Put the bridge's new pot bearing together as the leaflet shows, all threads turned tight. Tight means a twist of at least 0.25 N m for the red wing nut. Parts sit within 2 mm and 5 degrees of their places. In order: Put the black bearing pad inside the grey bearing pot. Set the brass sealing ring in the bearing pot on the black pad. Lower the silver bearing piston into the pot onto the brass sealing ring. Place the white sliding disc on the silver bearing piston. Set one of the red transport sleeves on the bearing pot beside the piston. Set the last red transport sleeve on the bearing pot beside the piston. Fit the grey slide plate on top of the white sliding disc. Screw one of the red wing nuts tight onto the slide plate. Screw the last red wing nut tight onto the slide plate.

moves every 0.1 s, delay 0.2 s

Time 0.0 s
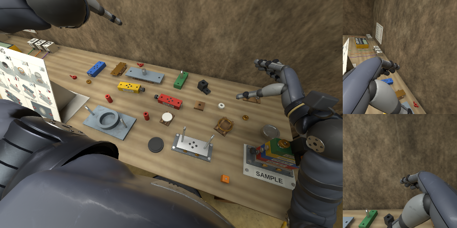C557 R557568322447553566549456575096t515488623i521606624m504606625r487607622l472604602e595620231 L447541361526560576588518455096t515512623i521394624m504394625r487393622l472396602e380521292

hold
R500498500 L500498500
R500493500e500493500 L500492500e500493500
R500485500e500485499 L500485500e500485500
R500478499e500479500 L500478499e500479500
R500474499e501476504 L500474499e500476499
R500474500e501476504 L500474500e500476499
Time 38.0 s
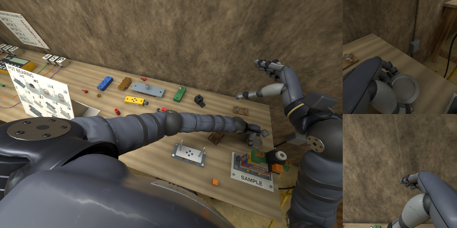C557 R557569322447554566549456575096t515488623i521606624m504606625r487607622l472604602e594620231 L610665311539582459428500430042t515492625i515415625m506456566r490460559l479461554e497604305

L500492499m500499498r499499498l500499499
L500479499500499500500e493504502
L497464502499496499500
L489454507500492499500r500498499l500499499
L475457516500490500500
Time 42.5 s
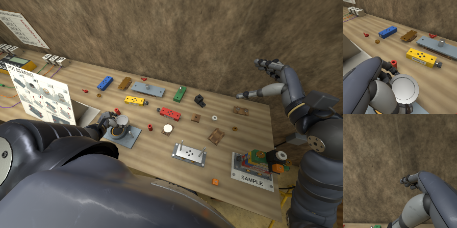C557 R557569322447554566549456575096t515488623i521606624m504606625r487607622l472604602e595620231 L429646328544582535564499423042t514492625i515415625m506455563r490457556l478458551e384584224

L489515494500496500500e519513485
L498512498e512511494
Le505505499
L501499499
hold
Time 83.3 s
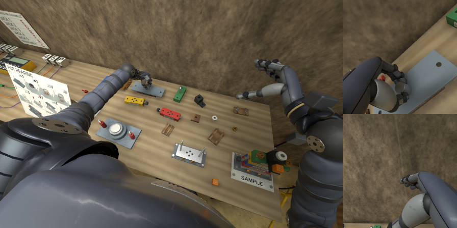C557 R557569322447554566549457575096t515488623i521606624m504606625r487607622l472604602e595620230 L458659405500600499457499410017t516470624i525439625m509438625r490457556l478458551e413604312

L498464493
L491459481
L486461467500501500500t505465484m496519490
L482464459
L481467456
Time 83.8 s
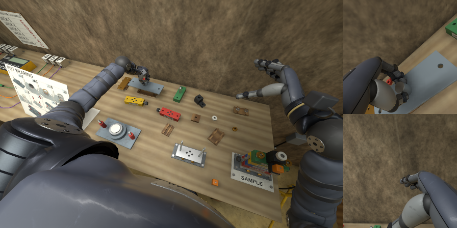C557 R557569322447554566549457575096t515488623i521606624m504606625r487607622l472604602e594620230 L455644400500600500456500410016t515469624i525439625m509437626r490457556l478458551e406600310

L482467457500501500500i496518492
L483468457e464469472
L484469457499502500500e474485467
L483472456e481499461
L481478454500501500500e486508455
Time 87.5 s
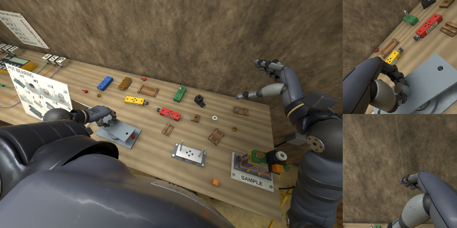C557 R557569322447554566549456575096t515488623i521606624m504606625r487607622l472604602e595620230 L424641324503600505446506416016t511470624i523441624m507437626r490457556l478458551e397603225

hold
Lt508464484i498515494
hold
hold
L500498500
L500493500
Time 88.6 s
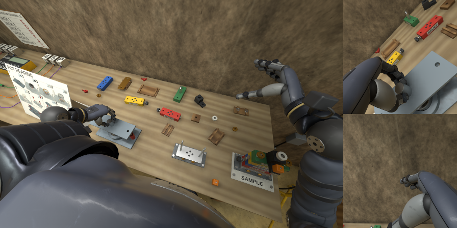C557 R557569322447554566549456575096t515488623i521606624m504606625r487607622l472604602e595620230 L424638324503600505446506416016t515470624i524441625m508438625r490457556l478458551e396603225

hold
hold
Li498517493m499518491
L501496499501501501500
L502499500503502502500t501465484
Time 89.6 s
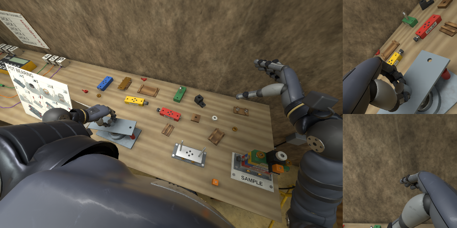C557 R557569322447554566549456575096t515488623i521606624m504606625r487607622l472604602e595620230 L424640325501600508443507418016t518470624i521439625m504440625r490457556l478458551e396603225

L501502499
L501502499
Lt498465484m501517491
L500502499
L500502499
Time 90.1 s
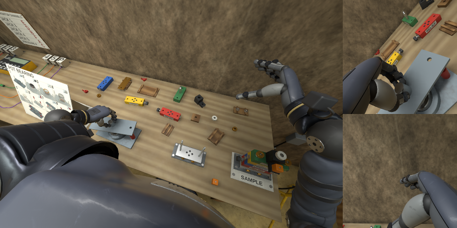C557 R557569322447553566549456575096t515488623i521606624m504606625r487607622l472604602e594620231 L424641325501600508443508418015t518470624i522440625m504440625r490457556l478458551e397603225

Lt497465484m499516491
L500505499
L500509499
L499513499
L499518500t497466484m501518491
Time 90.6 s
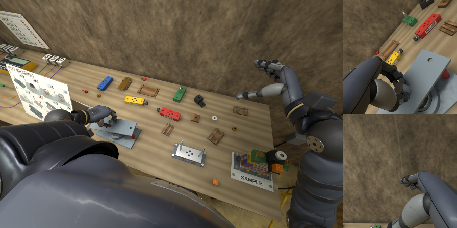C557 R557569322447553566549456575096t515488623i521606624m504606625r487607622l472604602e594620231 L424641325501600509443508418015t517469624i523440625m504439625r490457556l478458551e397603225

L499522500t503466484i498516494m501517492
L498523500
L498521500
L497519500
L497520500
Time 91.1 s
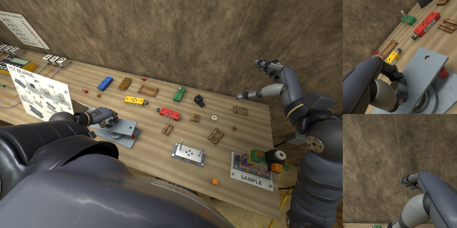C557 R557569323447553566549456575096t515488623i521606624m504606625r487607622l472604602e594620231 L424645326501600510443509418014t515468623i523441624m505436625r490457556l478458551e397604226

hold
hold
L497513500
L497507500
L497501500
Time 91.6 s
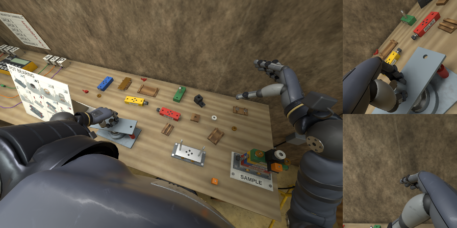C557 R557569323447553566549456575096t515488623i521606624m504606625r487607622l472604602e594620232 L424645326501600510443509418013t515466622i523440625m505434625r490457556l478458551e397604226

L497495499
L498489499
L499485499
L501486499
L501491499
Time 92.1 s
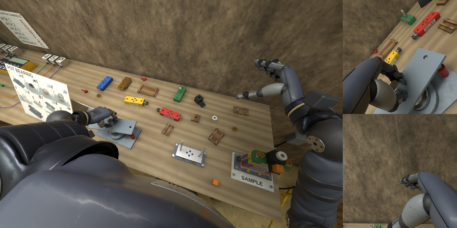C557 R557568322447554566549456575096t515488623i521606624m504606625r487607622l472604602e595620230 L424643325501600508443507418014t515466623i523441625m505435626r490457556l478458551e397603224

hold
hold
hold
hold
L501496498501502500500
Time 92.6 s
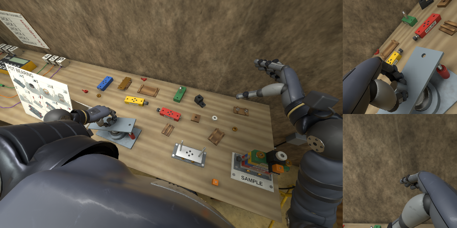C557 R557569322447554566549456575096t515488623i521606624m504606625r487607622l472604602e595620230 L424641325501600508443507418014t516466623i523441625m505435626r490457556l478458551e396603225

L501496498502504500500
L501497498502506501500
L501497497503507502500
L501497496503509502500
L501497496503510502500e502503500
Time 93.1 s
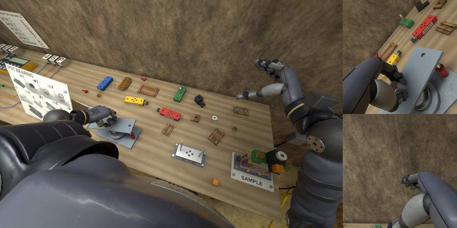C557 R557569322447554566549456575096t515488623i521606624m504606625r487607622l472604602e595620230 L424641325501600510438508422014t516466623i523441625m505435626r490457556l478458551e396602225

L501497497503509502500e506508501
L501497497502508501500t502469485i498514494e506507501
L501497498502506501500
L501497498501504501500
hold
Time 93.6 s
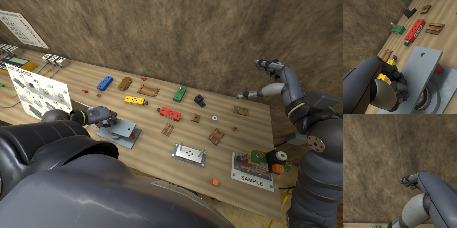C557 R557568322447554566549456575096t515488623i521606624m504606625r487607622l472604602e595620231 L424642323500599514426510433014t516466623i523441625m505435626r490457556l478458551e397603224

hold
L500496499501500500500
hold
Lt501469485m500521489
hold
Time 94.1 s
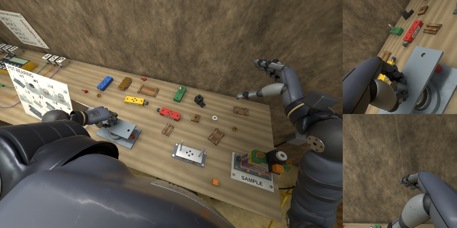C557 R557569322447554566549456575096t515488623i521606624m504606625r487607622l472604602e595620230 L424642323500599515424510435013t516466623i524441625m505435626r490457556l478458551e397603225

L501497499
L501498499t502467485i497514495m502524488
L500500499
L500501499
L500502499t501467484i499510496m496526487
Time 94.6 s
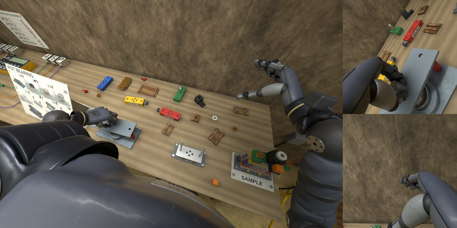C557 R557569322447554566549456575096t515488623i521606624m504606625r487607622l472604602e595620230 L424643323500599515424510435012t516466623i523443624m506434627r490457556l478458551e397603225

L498505499t504478488i498513495m497514494
L498510500499500500500t504478488
L499509500t499508505i501497502m498495503r500502510l501503509
Lt499505505i502500502
L500500500500500500500t500502503
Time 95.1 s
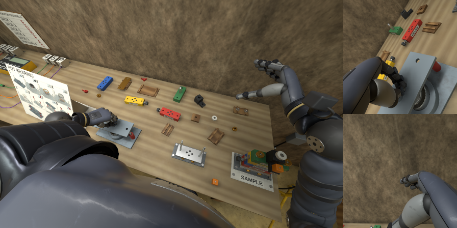C557 R557569322447554566549456575096t515488623i521606624m504606625r487607622l472604602e594620231 L424645324500599515424510435000t515456621i522448624m509447623r490458558l478460553e397604225

L500501500t500500502i501503501r500500503
Lt501491497i499506498m499506498r500501500l500499499
Lt503477489i497512494m499514494r500500497l500500498
Lt505465479i495518490m498519490l501500497
L500501499499500500500t505470482i496516492m498516492l501500498
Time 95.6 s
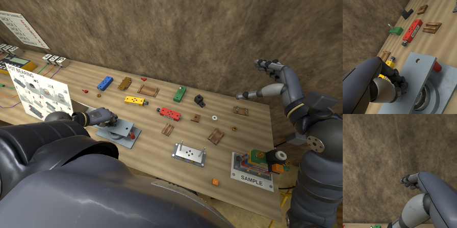C557 R557569322447554566549456575096t515488623i521606624m504606625r487607622l472604602e594620231 L424644324500599516424510435000t515455624i524448626m506445624r490460565l479461559e397604225

L500498499497500500500t503487492i498505496m499505496r500500501l501500500
L500496499495500500500t501514501i501490500m499489500r500500502l500500502
L500495500493500500500t501524503i503481501m500484501
L499496500492500501500t500528503i501484501m500484502r500500502
L498497500493500501500i500487500m500488501l500500501
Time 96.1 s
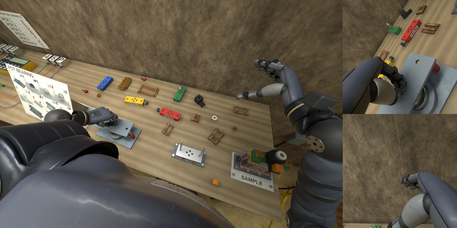C557 R557569322447554566549456575096t515488623i521606624m504606625r487607622l472604602e595620231 L424644323500599511424507435000t515456622i523443624m507442623r490460564l479461558e396603227

L498499499494501500500
hold
L499500499498500500500
L499500500
hold
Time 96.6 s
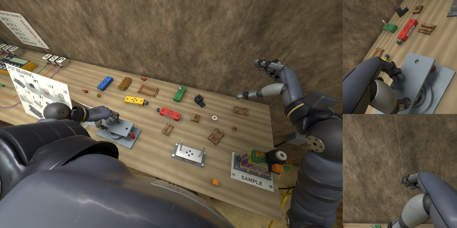C557 R557569322447554566549456575096t515488623i521606624m504606625r487607622l472604602e595620231 L423643323500600500424500435039t515480624i523426625m507426625r490460566l479461559e391601232

L499500502
L497500503
L496500504
L495500505
L494500507
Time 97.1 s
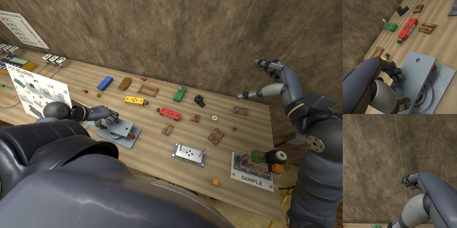C557 R557569322447554566549456575096t515488623i521606624m504606625r487607622l472604602e594620231 L422643324500600500424500435040t515481624i523426625m507426625r490460566l479461559e391601233

L494499507
L496499505
L497500503
L498500502
hold
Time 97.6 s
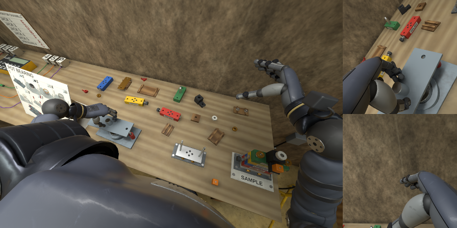C557 R557569322447554566549456575096t515488623i521606624m504606625r487607622l472604602e595620231 L420643327500600500424500435040t515481624i523426625m507426625r490460566l479461559e389601236

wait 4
L500501500
hold
hold
Lt500498500i500501500m500501500
Lt500489500i500509500m500509500
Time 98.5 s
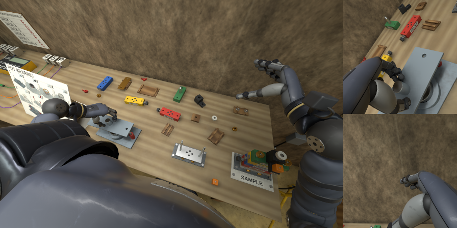C557 R557569322447554566549456575096t515488623i521606624m504606625r487607622l472604602e595620231 L419643327500600500424500435040t515481624i523426625m507426625r490460566l479461559e389601236

Lt500488500i500511500m500511500
Lt500492500i500508500m500508500
Lt501490498i500504499m499504499r500500499l500500499
Lt502478492i499508497m499508496r500500497l501500498
Lt504466485i498515495m499515493l501500497
Lr500500497
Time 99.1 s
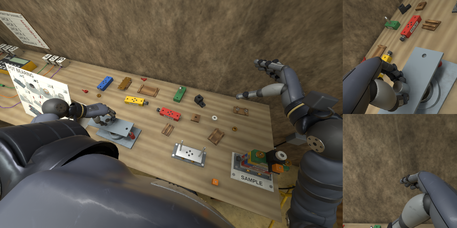C557 R557569322447554566549456575096t515488623i521606624m504606625r487607622l472604602e595620231 L419643327500600500424500435019t515470624i524436625m506436625r490460565l479461559e389601236

Li498517494m500516493r500500497l501500497
Lt504470487i497516494r500500497
Lt503472488i497515495m499514494r500500497l500499498
Lt502474490i497513496m499513495r500500497l500500498
Lt502477491i498512496m499511495l500499498
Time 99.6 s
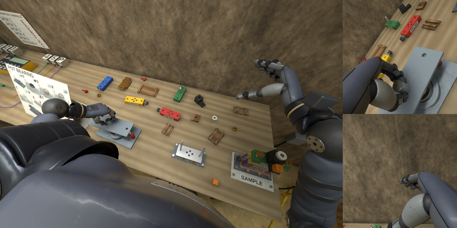C557 R557569322447554566549456575096t515488623i521606624m504606625r487607622l472604602e595620231 L419643327500600500424500435016t515468624i524437625m507437624r490460561l479461555e389601236

Lt502479492i499511496m500510496r500499498l500499498
Lt502481493i499510497m500509496
Ll500499499
Lt504469487i497515495m499514494r499499499l500499499
Lt504466485i497517494m499516493
Lt504465484i497518493m499517492r499499499l500499499
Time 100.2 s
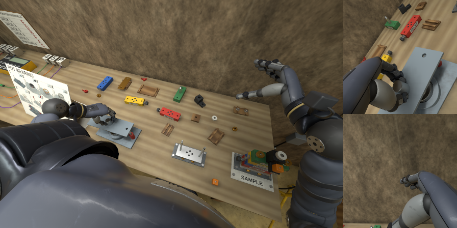C557 R557569322447554566549456575096t515488623i521606624m504606625r487607622l472604602e595620231 L419643327500600500424500435017t515469624i524437625m506437625r490459557l479460552e389601236

Lr500499499
Lr500498499
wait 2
L501498501
L501497500
L501495500
L502493499500501499500
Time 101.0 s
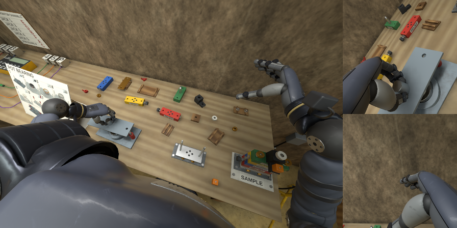C557 R557569322447554566549456575096t515488623i521606624m504606625r487607622l472604602e595620231 L419643327500600499424499435016t514468624i523437625m504438624r490457556l478458551e389601236

L504492499501502499500
L505492498502502500500
L506493496502502500500
L506494495501503499500
L506491496501503499500
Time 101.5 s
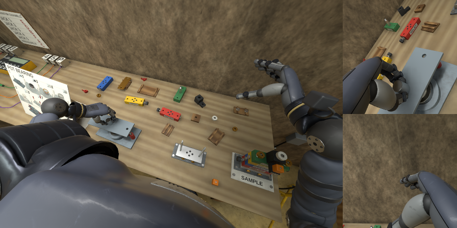C557 R557569322447554566549456575096t515488623i521606624m504606625r487607622l472604602e595620230 L421642326500600501422501437016t515468624i523437625m504438624r490457556l478458551e389601235

L505492497501503499500
L504494497
L503496497501501500500
hold
Lt503466484i498520492
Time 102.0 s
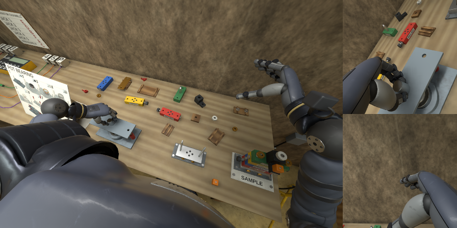C557 R557569322447554566549456575096t515488623i521606624m504606625r487607622l472604602e595620230 L423641325502600502420502440016t515468624i523437625m504438624r490457556l478458551e389601235

hold
hold
L500497499
L500499498
L500500498
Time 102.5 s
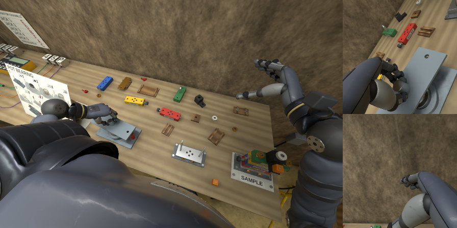C557 R557569322447554566549456575096t515488623i521606624m504606625r487607622l472604602e595620230 L423641325502600502420503441015t513468624i525438625m504438624r490457556l478458551e390601234

L500501499
L500501499
L501501499
L501502499
L501503499
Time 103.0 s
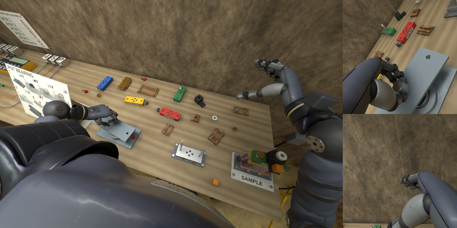C557 R557569322447554566549456575096t515488623i521606624m504606625r487607622l472604602e595620230 L423643325502600502420503441015t513468624i525438625m504438624r490457556l478458551e390601234

L500503499
Lt506465484m501516493
hold
hold
L500501499
L500499499
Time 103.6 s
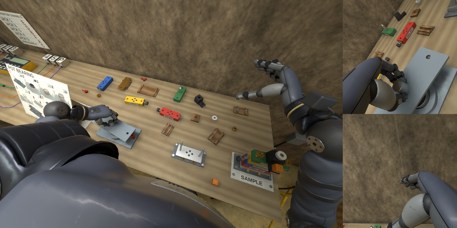C557 R557569322447553566549456575096t515488623i521606624m504606625r487607622l472604602e594620231 L423643325502600503420503441015t513468624i525438625m505438624r490457556l478458551e390601234

L500497500t507465484i495519492
L500496500
L500495500
L500494500
hold
hold
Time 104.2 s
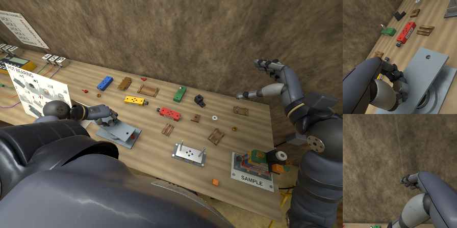C557 R557569322447554566549456575096t515488623i521606624m504606625r487607622l472604602e595620231 L423643325502600502420503441015t513468624i524437625m505438625r490457556l478458551e390601234

hold
L501495499
hold
L501495499
L501495498
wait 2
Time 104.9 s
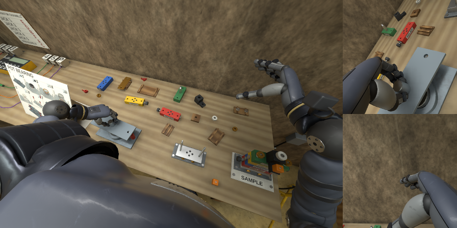C557 R557569322447554566549456575096t515488623i521606624m504606625r487607622l472604602e595620230 L423642325502600502420503441015t515468624i524437625m505438625r490457556l478458551e390601234

hold
L501495500500499500500
hold
L501495499500498500500
L501496499
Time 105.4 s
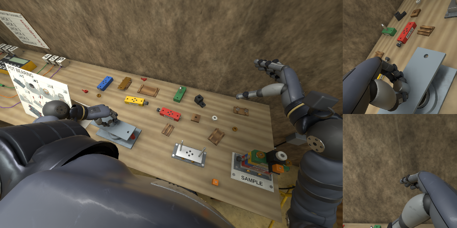C557 R557569322447554566549456575096t515488623i521606624m504606625r487607622l472604602e595620230 L423642324502600502420503440015t515468624i524437625m505438625r490457556l478458551e390601234

L501496499500498500500
L501495500500498500500
hold
L500496500501499500500
L500496499
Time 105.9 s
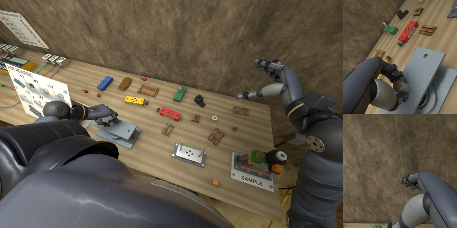C557 R557569322447554566549456575096t515488623i521606624m504606625r487607622l472604602e595620230 L423642325502600502422502437015t515468624i524437625m505438625r490457556l478458551e391601233

hold
Lt504465484i496521491
hold
hold
Li499520492
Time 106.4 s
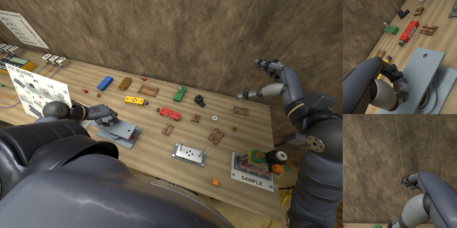C557 R557569322447554566549456575096t515488623i521606624m504606625r487607622l472604602e595620230 L423642325502600503422503437016t515468624i522437625m505439625r490457556l478458551e391602233

hold
L501496499500501500500
Lt503465483i497521491m501515492
hold
L500496500
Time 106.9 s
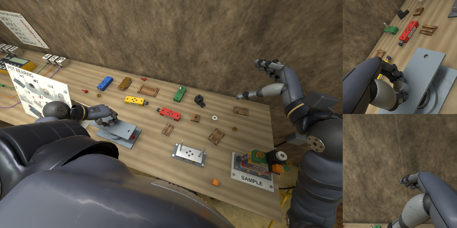C557 R557569322447554566549456575096t515488623i521606624m504606625r487607622l472604602e595620230 L423642325502600502422503437015t515468624i524437625m505439625r490457556l478458551e391602233

hold
L501497499
L501498499
L501498499
hold
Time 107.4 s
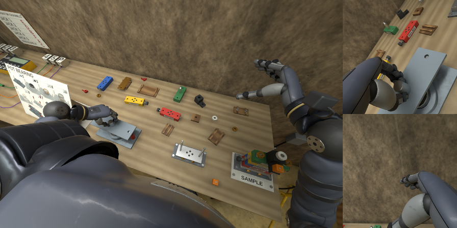C557 R557569322447554566549456575096t515488623i521606624m504606625r487607622l472604602e595620230 L423643325502600502422503438016t515468624i523437625m506438625r490457556l478458551e391602233

L501497499
L501498499
hold
hold
hold
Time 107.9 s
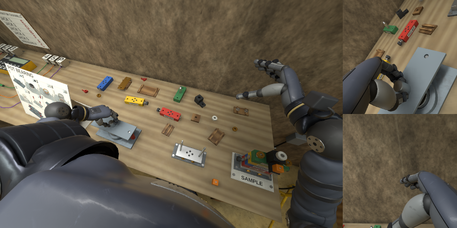C557 R557569322447554566549456575096t515488623i521606624m504606625r487607622l472604602e595620230 L423644325502600502422503437016t515468624i523437625m506438625r490457556l478458551e391602233

L500498499
L500500499
L501502499
L501503499
L501504499
L501503499
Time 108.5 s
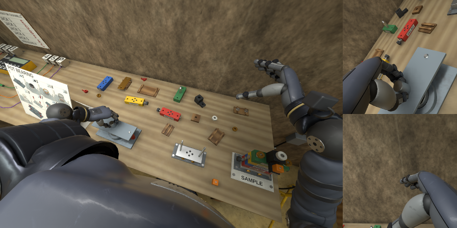C557 R557569322447554566549456575096t515488623i521606624m504606625r487607622l472604602e595620230 L423646325502600502422503438016t515468624i523437625m506438625r490457556l478458551e392602233

L501503499
L500502499
L500501499
L500500499t502465483m500515492
hold
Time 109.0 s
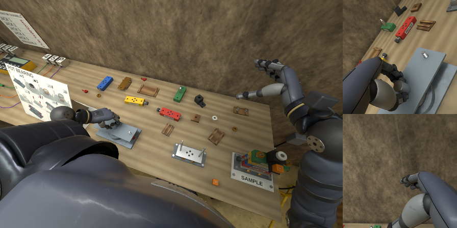C557 R557569322447554566549456575096t515488623i521606624m504606625r487607622l472604602e595620231 L423650325502600503422503437016t515468624i523437625m506438625r490457556l478458551e393603233

hold
L500496500500500500500
Lm499514493
hold
hold
L500496499
